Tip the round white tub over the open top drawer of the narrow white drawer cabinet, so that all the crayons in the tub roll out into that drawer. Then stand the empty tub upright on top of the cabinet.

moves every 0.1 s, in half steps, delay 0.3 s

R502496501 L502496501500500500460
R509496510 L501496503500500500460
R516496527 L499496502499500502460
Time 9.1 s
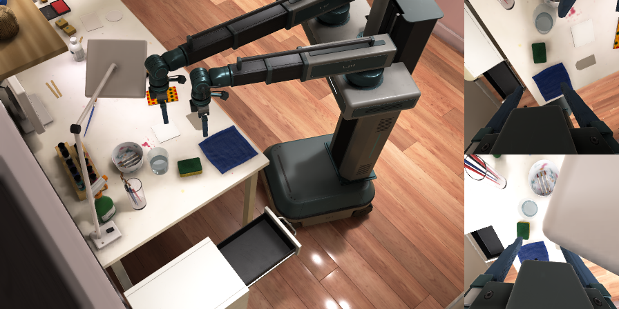C556 R438853529500600500479500598080e460790543 L475853515500600500479500598080e500790520

R524496544 L496496505498500504460
R531496558 L487496510497500507473
R540496568 L476494514494498513500
R547496580 L466492518489498519500
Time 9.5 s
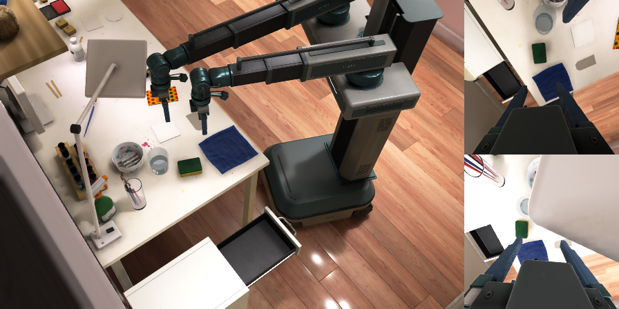C556 R440853532500600500479500598080e462790545 L475853515499600500479500598053e500790520

R551496591 L457490522487498525500
R558496600 L451486526485498528500
R562496607 L448480529484498530500
R564496612 L445472530483498534500
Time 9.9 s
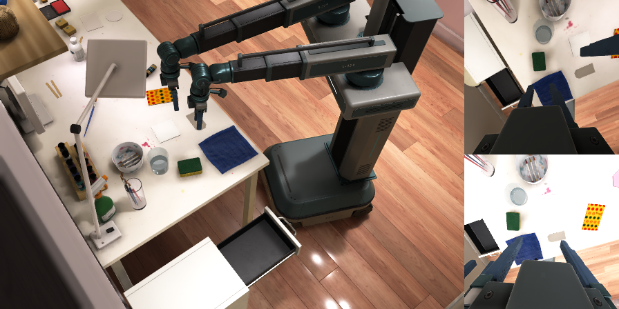C556 R448853547500600500479500598080e470790557 L469852518489599494478503597033e501790524

R565496614 L444464532481498538500
R568496618 L446456533481498538500
R569496621 L450450534480498539500
R568496618 L456444535480498539500
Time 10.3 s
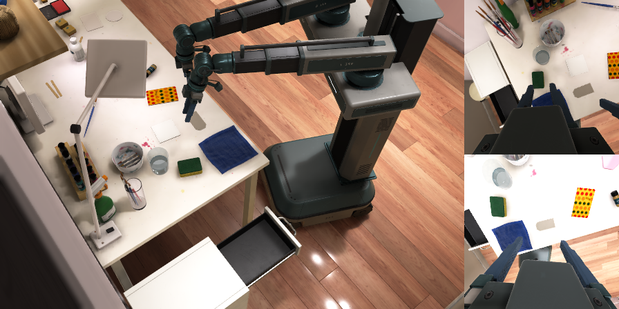C556 R461853569500600499479500598080e483790577 L458848524467593483475509596033e503790535

R567498615 L462438536480498539500
R564498612 L467432535482498540500
R562498607 L474430534483498538500
R558498600 L483428534482498536500
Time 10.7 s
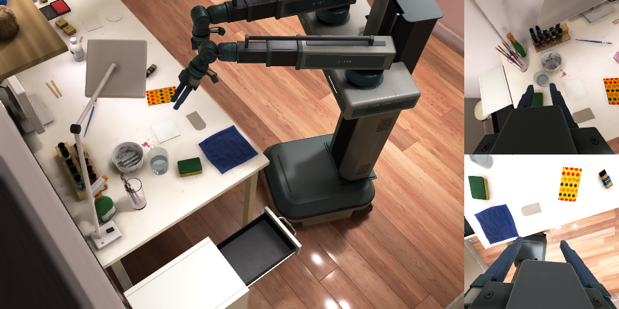C556 R475853594500600499479501598080e498790599 L447838531444577470470515594033e507790547

R554498590 L489432530483498534500
R548498583 L494434528484498530500
R542498569 L498442523486498527500
R534498557 L502450521490498522500
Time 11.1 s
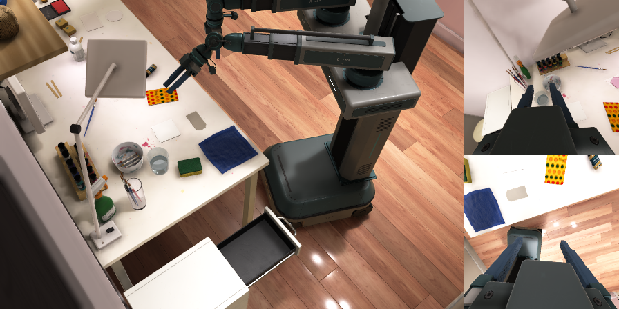C556 R487853616500600499479501598080e511790617 L442825539427556461464518592033e512790558

R527498543 L504460515493500516500
R517498530 L504472511494500513500
R511498516 L504482506
hold
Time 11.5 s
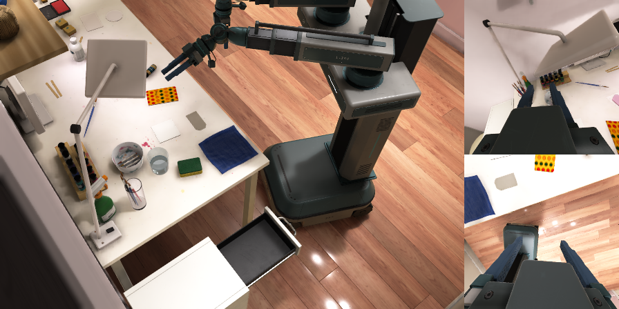C556 R495853630500600499479501598080e520790629 L441814544419539456460518590033e516790565

hold
hold
hold
hold
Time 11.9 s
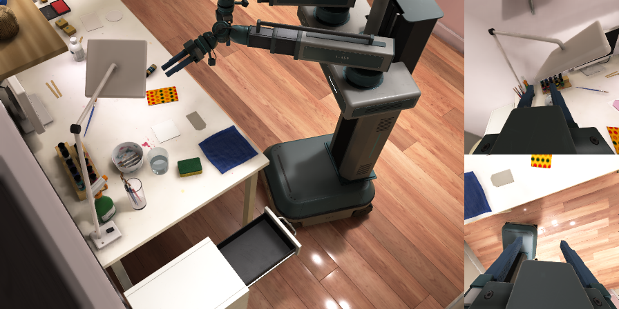C556 R497853633500600500479500598080e523790632 L442812545418534455459519589033e518790567

L503496497
hold
L505496498
L504496500500500500500
hold
L503498499
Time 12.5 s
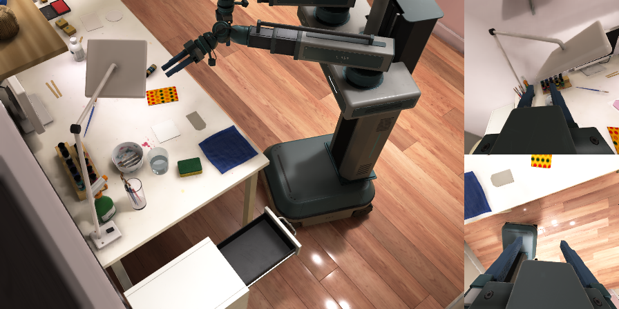C556 R497853633500600500479500598080e522790632 L442811545418534455459519589033e518790567

R503502499 L503502499
R503508499e500512500 L503508499e499512502
R503518499e500520500 L502516501e499520502
R502524501e500528500 L502524501e499528502
R502532501e499534502 L503530499e499534502
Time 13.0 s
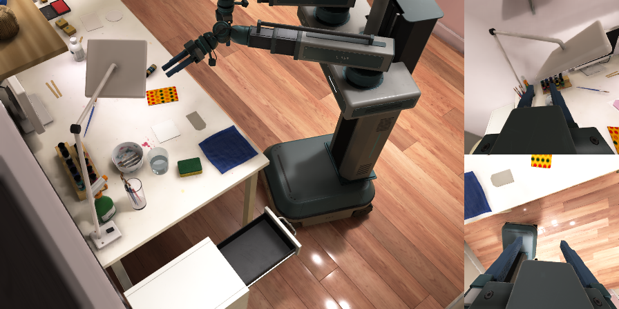C556 R497853633500600500479500598080e522790632 L442812544418534455459519589033e518790567

R502538501e500540500 L503536499e500540500
R503544499e500544500 L503544499e497544501
R503552499e500546500 L501550498e497546501
R501556498e500546500 L501556498e496546500
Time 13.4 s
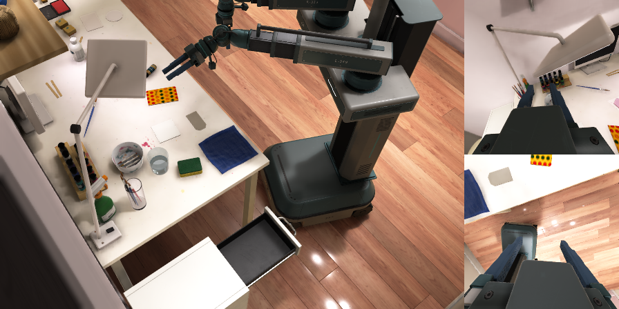C556 R497858633500600500479500598080e523795632 L442817545418534455459519589033e518795567

R501556498e500546500 L503554499e497546501
R503556499e500546500 L503550499e499546502
R502558501e500546500 L503550499e499546502
R502556501e499546502 L502548501e499546502
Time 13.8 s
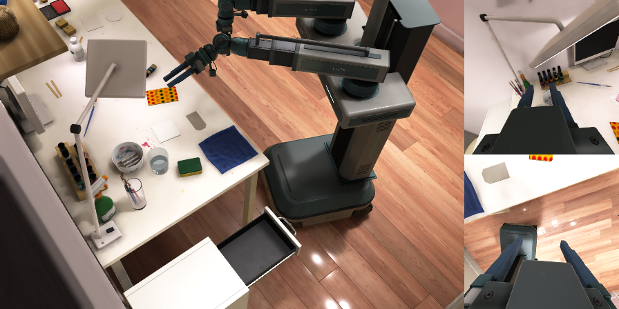C556 R497868633500600500479500598080e523805632 L442827544418535455459519589033e518805567

R502554501e500546500 L502546501e499546502
R503558499e500546500 L502548501e499546502
R503558499e500546500 L503550499e499546502
R503558499e500546500 L503550499e500546500
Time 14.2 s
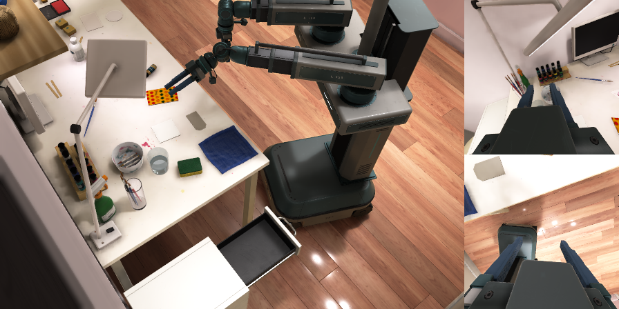C556 R497878633500600500479500598080e522815632 L442838544418536455459519589033e518815567

R502558501e500546500 L503548499e500546500
R500556500e500546500 L503546499e499546502
R501556498e500546500 L503546499e499546502
R503556499e500546500 L503548499e499546502
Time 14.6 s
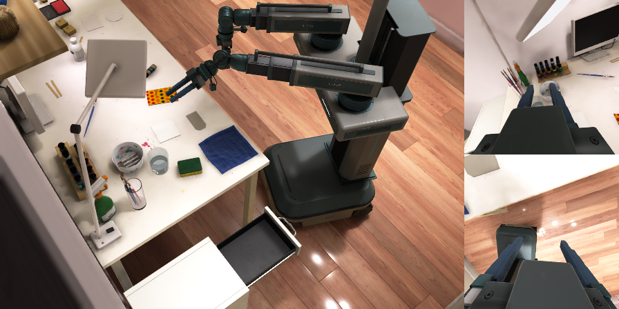C556 R497888633500600500479500598080e523825632 L442848544418536455459519589033e518825567

R503558499e500546500 L502550501e499546502
R502558501e500546500 L502548501e497546501
R502558501e500546500 L502548501e499546502
R502558501e500546500 L503548499e500546500
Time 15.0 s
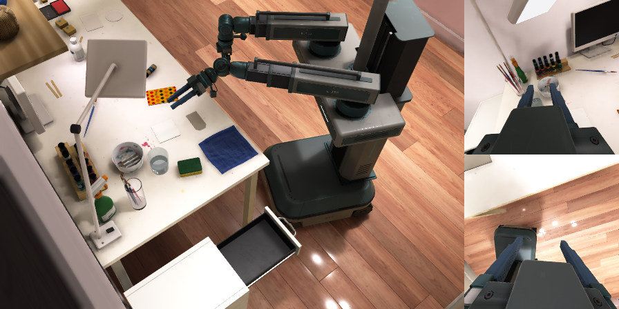C556 R497898633500600500479500598080e522835632 L442858544418536455459519589033e518835567

R501558498e500546500 L503548499e500546500
R501556498e500546500 L503548499e499546502
R503558499e500546500 L503550499e497546501
R502556501e500546500 L503548499e497546501
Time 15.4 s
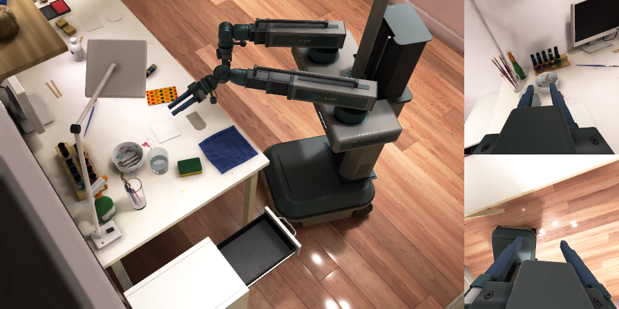C556 R497908633500600500479500598080e523845632 L442868545418536455459519589033e518845567

R502556501e500546500 L501546498e497546501
R502556501e500546500 L500546500e497546501
R503556499e500546500 L502548501e497546501
R501556498e500546500 L502548501e499546502
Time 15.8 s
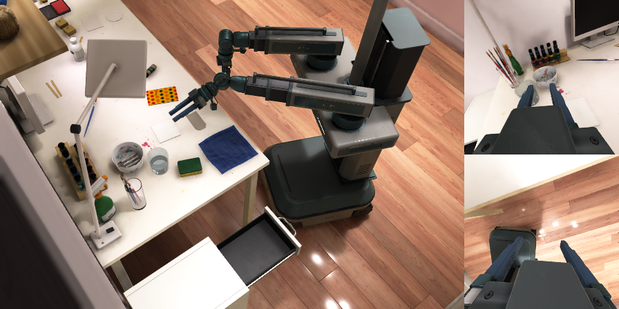C556 R497918633500600500479500598080e523855632 L442878544418536455459519589033e518855567

R501556498e500546500 L503550499e499546502
R500556500e500546500 L503550499e497546501
R502554501e500546500 L503546499e499546502
R502548501e500546500 L502540501e501546503
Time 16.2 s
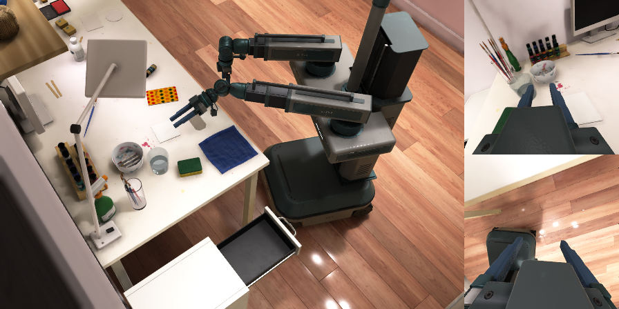C556 R497928633500600500479500598080e523865632 L442887545418535455459519589033e518865567

R503540499e500542500 L502532501e501542503
R503528499e500530500 L501524498e499530502
R503516499e500518500 L501514498e500518500
R500506500e500510500 L503506499e499510502
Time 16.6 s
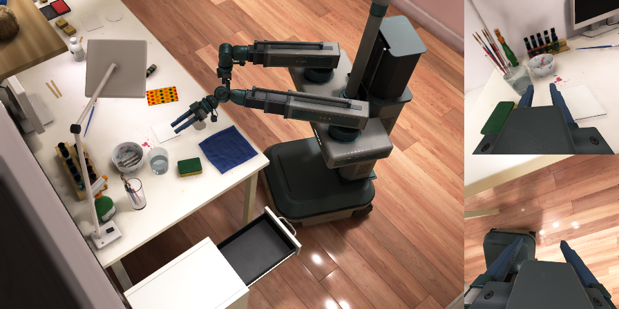C556 R497938633500600500479500598080e522875632 L442897545418535455459519589033e518875567

R500500500
hold
hold
L486498498
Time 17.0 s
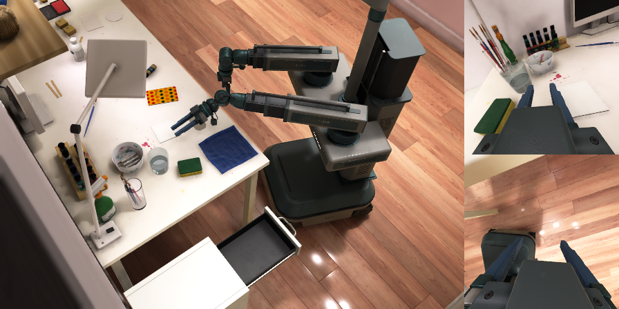C556 R497943633500600500479500598080e523880632 L442901544418534455459519589033e518880567

L468498494
L437498489
L414496486
L397496480
L394496477
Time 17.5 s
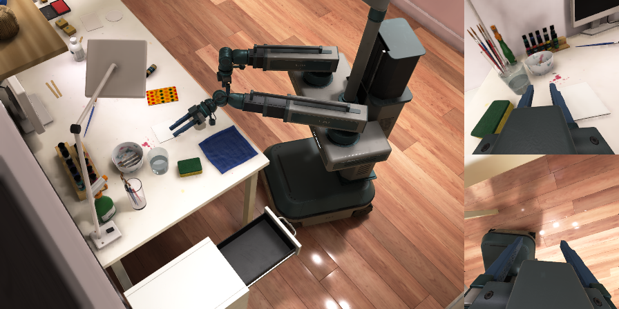C556 R497942633500600500479500598080e522880632 L439901544418534455459519589033e515880567

L393496474
L394496472
L398496470
L398496468
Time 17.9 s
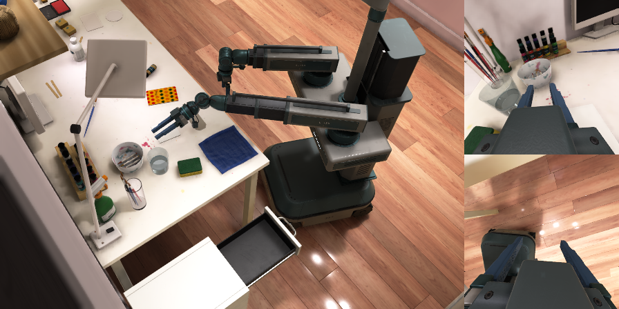C556 R497942633500600500479500598080e522880632 L419901540418534455459519589033e495880564

L407496467
L421496471
L446494478
L469494486
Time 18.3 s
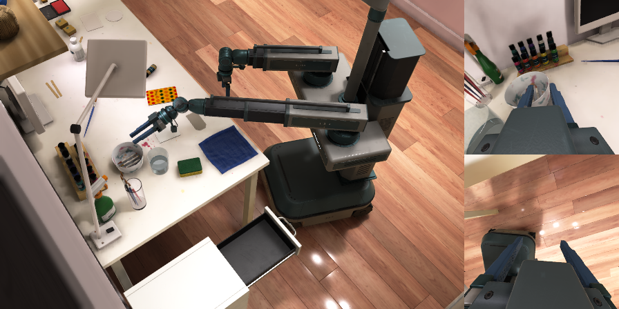C556 R497943633500600500479500598080e522880632 L397901534418534455459519589033e473880559

L487496494
L496496498500498500500
hold
hold
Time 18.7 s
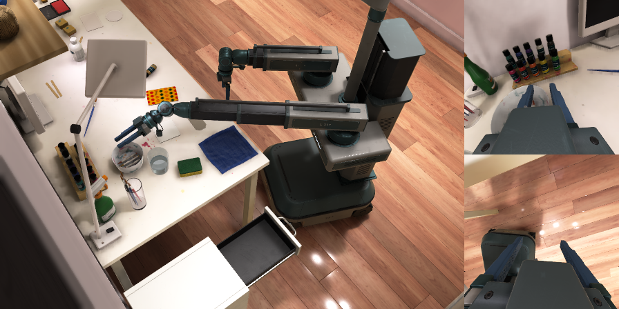C556 R497943633500600500479500598080e523880632 L384901530418534455459519589033e460880556

hold
hold
hold
L502496501
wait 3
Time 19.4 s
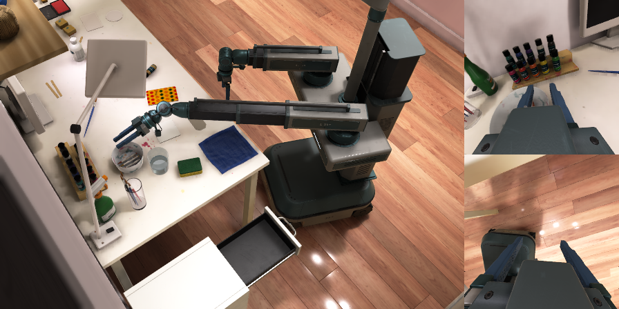C556 R497943633500600500479500598080e523880632 L383901530418534454458519589033e459880556

L502504501502502496500
L500516500504502491500
L499528497508500486500
L498536499510500483500
L500538500510502483500
L500532500509502484492
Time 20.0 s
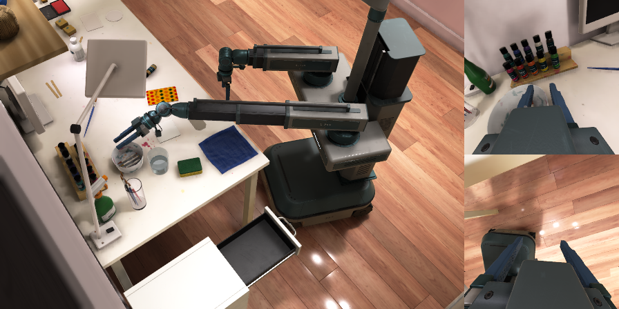C556 R497943633500600500479500598080e523880632 L383904530419538455460519590033e459880555

L501522498507500490500
L501512498505500494500
L503504499
hold
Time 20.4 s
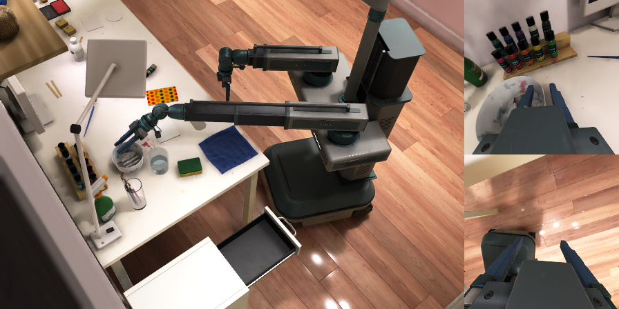C556 R497943633500600500479500598080e523880632 L382912530424550459462517591033e455880553

L502498501500500500492
hold
L500496500500500500492
hold
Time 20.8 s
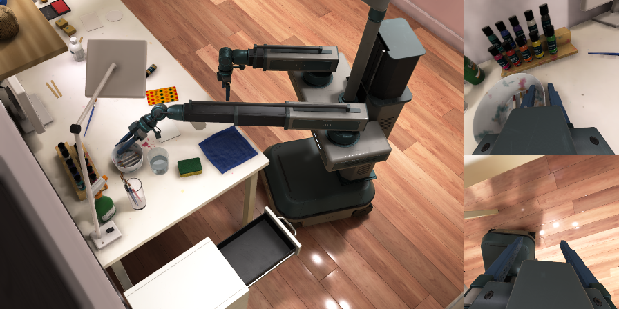C556 R497943633500600500479500598080e523880632 L382913530425553460463517591019e454880553

L502496501500500500495
hold
L503496499500500500495
hold
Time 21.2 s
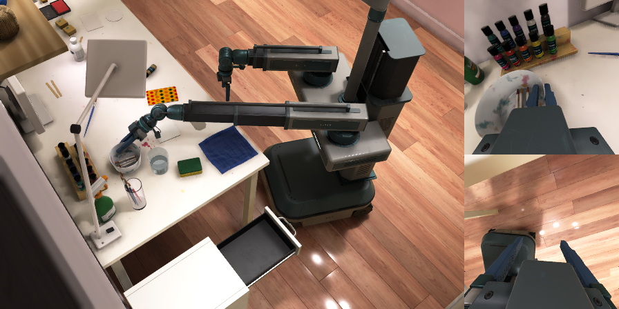C556 R497943633500600500479500598080e523880632 L382913530425553460463517591011e454880553

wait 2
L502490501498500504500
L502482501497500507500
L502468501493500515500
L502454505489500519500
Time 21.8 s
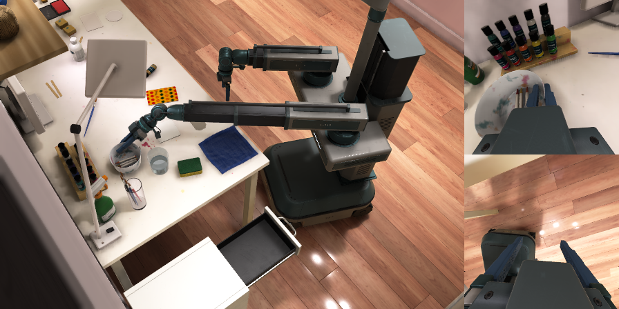C556 R497943633500600500479500598080e523880632 L382913530425553460463517591011e454880553

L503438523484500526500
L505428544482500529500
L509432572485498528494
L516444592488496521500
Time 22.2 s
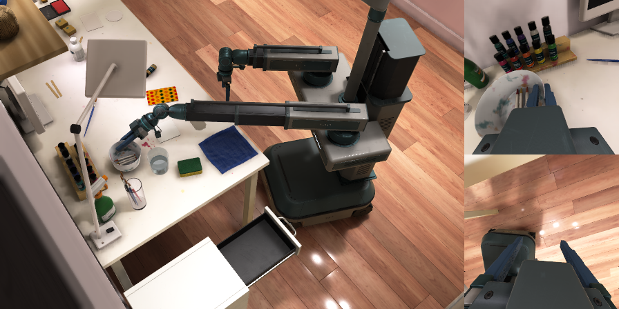C556 R497943633500600500479500598080e523880632 L382908530421545458461517591011e457880554

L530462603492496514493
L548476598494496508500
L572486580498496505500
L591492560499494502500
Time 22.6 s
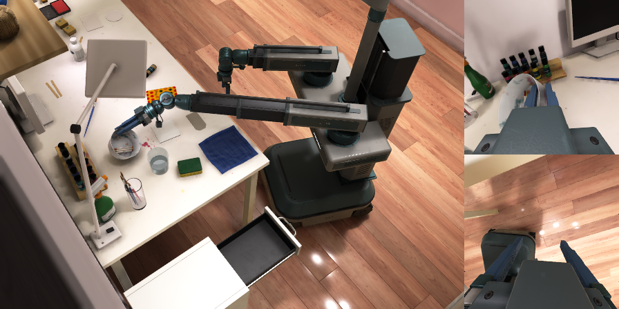C556 R497943633500600500479500598080e523880632 L384896544415525453457519588017e462880569

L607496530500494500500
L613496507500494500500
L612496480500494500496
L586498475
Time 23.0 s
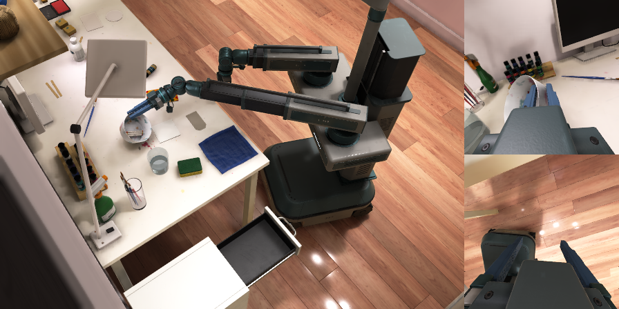C556 R497943633500600500479500598080e523880632 L398893561416521450453519586019e474880585

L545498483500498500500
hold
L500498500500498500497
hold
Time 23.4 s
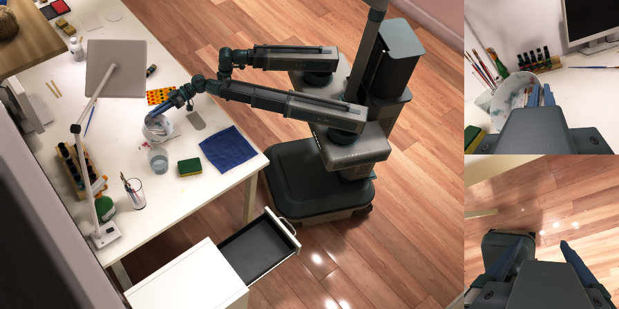C556 R497942633500600500479500598080e522880632 L419893559418521447450519585009e495880584

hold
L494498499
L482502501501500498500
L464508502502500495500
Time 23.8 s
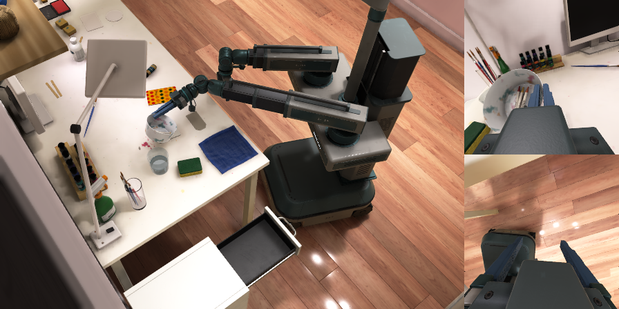C556 R497943633500600500479500598080e522880632 L420893559418521446449519584006e495880584

L449516501503500493500
L442524498507502490500
L444530493508502486500
L453532488509500484500
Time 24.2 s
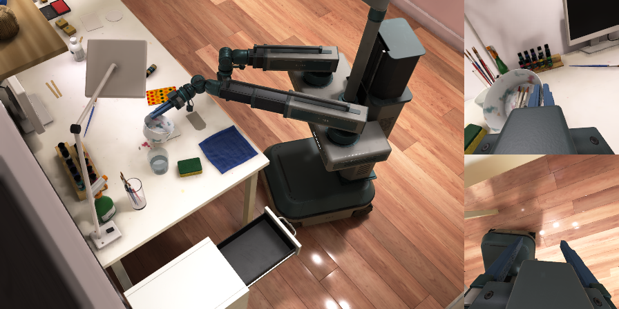C556 R497942633500600500479500598080e522880632 L416894559419523446450519584006e491880585

L463530486508500486500
L478522486507500490500
L490516489504502491500
hold
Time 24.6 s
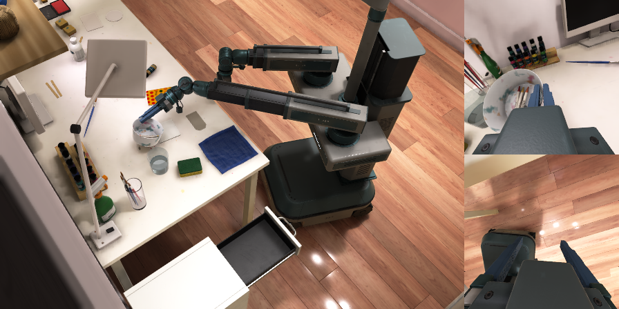C556 R497943633500600500479500598080e522880632 L404901558421533448452519585006e478880583

L501500498501500498500
hold
hold
hold
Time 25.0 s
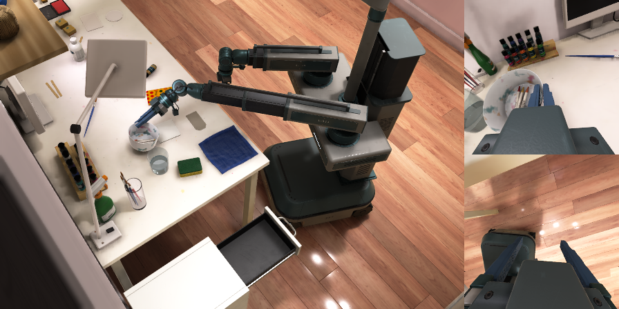C556 R497943633500600500479500598080e523880632 L401905556423539450454520586006e474880580

L503500499501500498500
L503504499502500496500
L503506499502500496500
L501506498504500495500
L501508498504500495500
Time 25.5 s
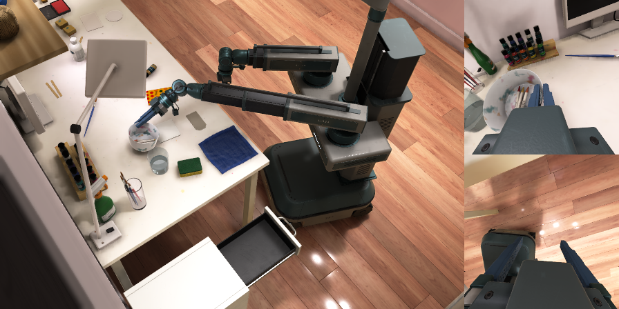C556 R497943633500600500479500598080e523880632 L401905556423540450454520586006e473880581

L501508498504500495500
L502506501502500495500
L503494499499500502500
hold
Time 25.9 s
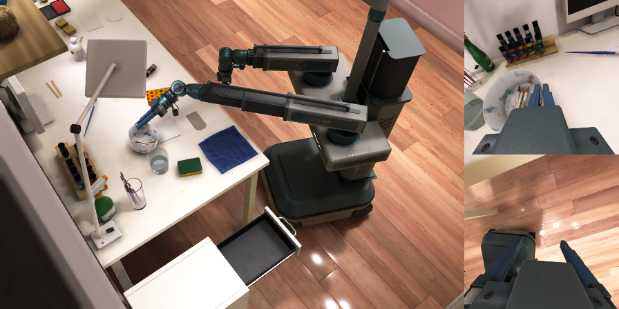C556 R497943633500600500479500598080e523880632 L401907556425544451454519587006e472880580

hold
hold
hold
hold
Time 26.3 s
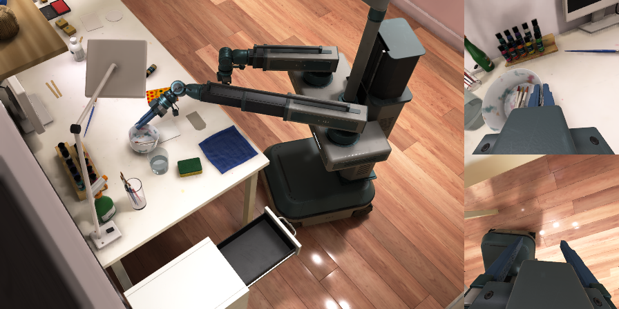C556 R497943633500600500479500598080e522880632 L401908556425544451454519587006e472880580

L499500497501500498500
L495502496
L494504495503500497500
L494504495
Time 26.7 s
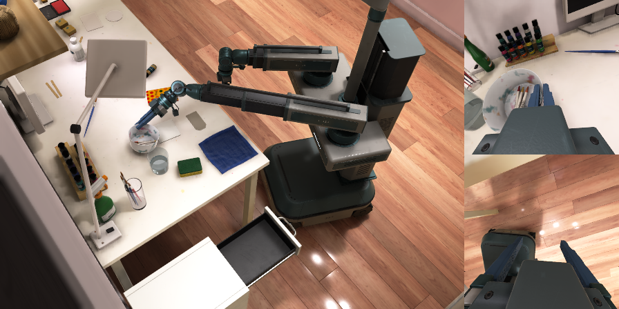C556 R497943633500600500479500598080e523880632 L401907556425544451454519587006e473880580

L494504493505500498500
L492504492
L494502493
L498500495502500501500
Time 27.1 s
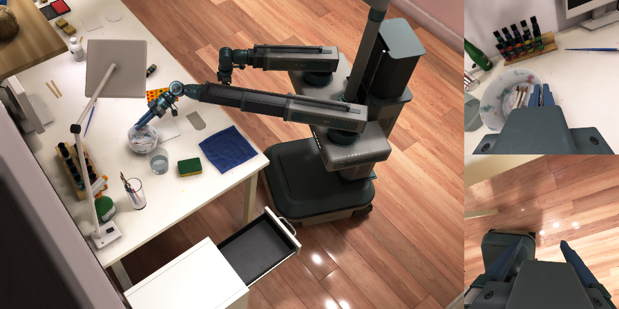C556 R497942633500600500479500598080e522880632 L400909555426546451455520587006e471880579

hold
hold
L499498493502500501506
L498498490502500501511
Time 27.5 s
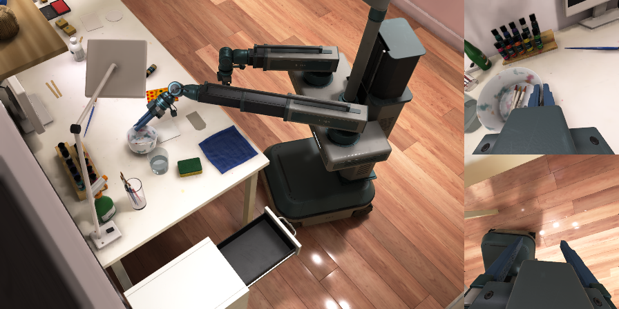C556 R497942633500600500479500598080e522880632 L399910555427548452455520587006e469880579

L497498488
L495496487503500503515
L498494490
L500496491500500500508
L499496493
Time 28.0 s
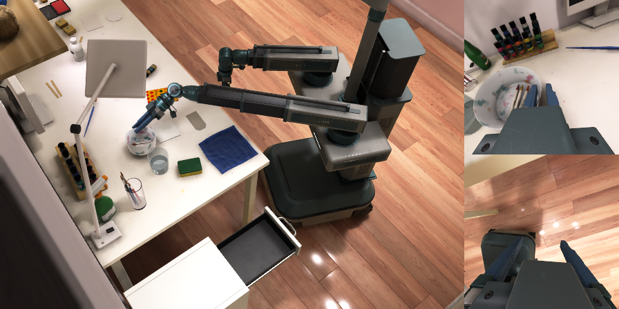C556 R497943633500600500479500598080e522880632 L398910553427548452455519587024e469880578

L500496496
hold
hold
hold
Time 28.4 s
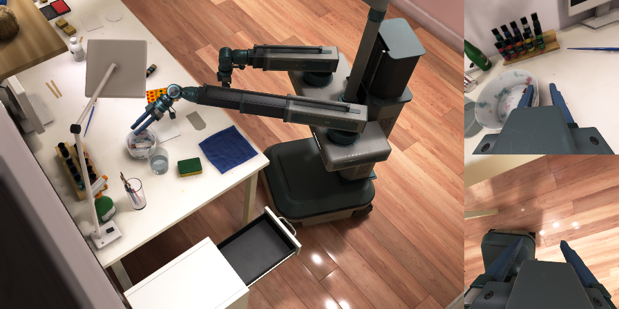C556 R497943633500600500479500598080e522880632 L398910552426548452455519587033e468880576

L503498493502500501500
L504498486
L500502480503500499500
L495506478503500497500
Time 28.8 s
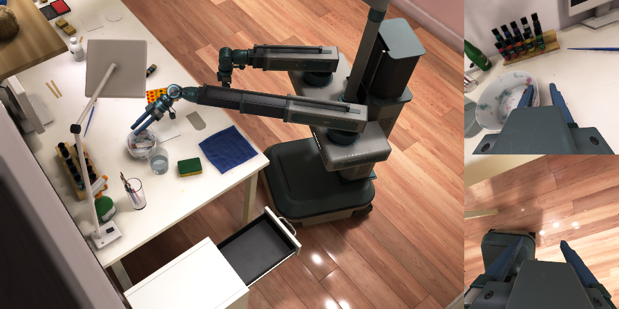C556 R497943633500600500479500598080e523880632 L398910552426548452455519587033e468880576

L488508477504500495500
L485508480506500496492
L484506486
L488504492503500497500
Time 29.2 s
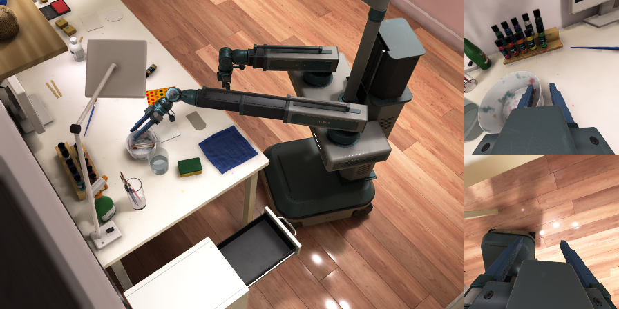C556 R497943633500600500479500598080e522880632 L397911548427550453455518588033e468880572

hold
L499498497500500500492
L501496498500500500500
L503496499500500500492
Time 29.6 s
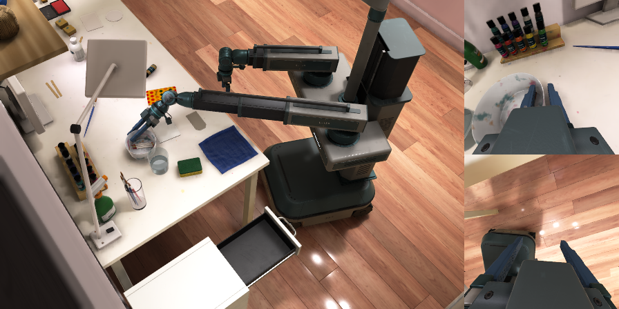C556 R497943633500600500479500598080e523880632 L394913545428553455456516588025e464880569

hold
L503496499500500500495
hold
hold
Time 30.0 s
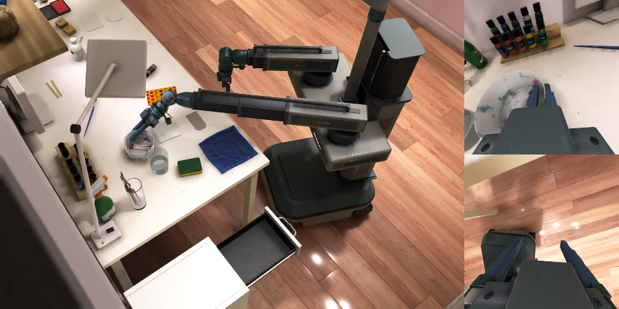C556 R497943633500600500479500598080e523880632 L394913545428553455456516588011e463880569

hold
L500490500498500504500
L502482501497500507500
L504470502492500512500
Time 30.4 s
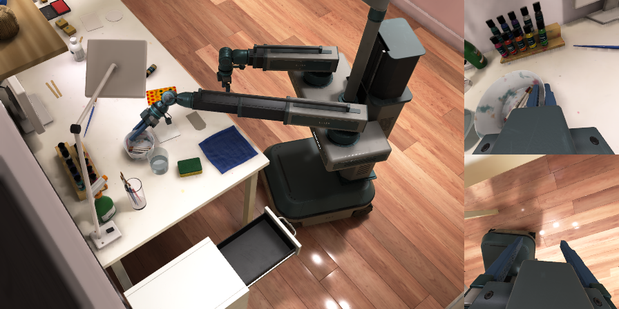C556 R497942633500600500479500598080e522880632 L394913545428553455456516588011e464880569

L505456502488500517500
L511440514485500524500
L524428530482500529500
L543430550481498527500
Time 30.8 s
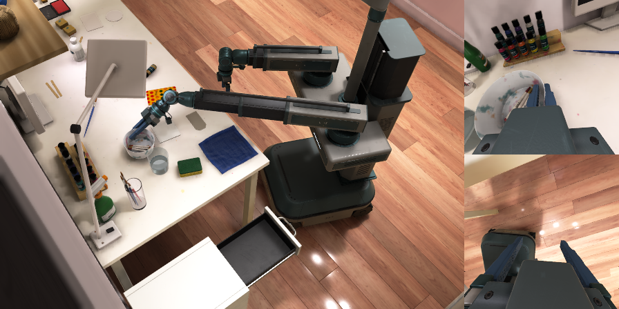C556 R497943633500600500479500598080e523880632 L394910545425547453455517588011e465880570

L564442563484496521500
L583458565489496515500
L595476553496496509500
L604488527498496504500
